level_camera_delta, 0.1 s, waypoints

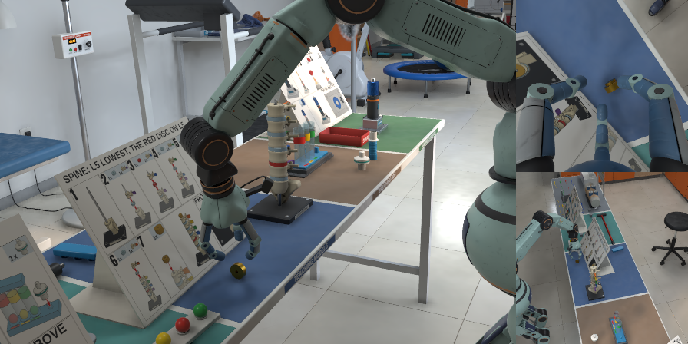R -68 527 1092, 13 94 31, -14 33 -93, 49, tips 0 -32 147, 28 17 147, -29 17 147. Base. Camera 590, -2 32 95, 100 5 0

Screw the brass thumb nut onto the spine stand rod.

R503502499527533496500i500500500m500500500 B501500500
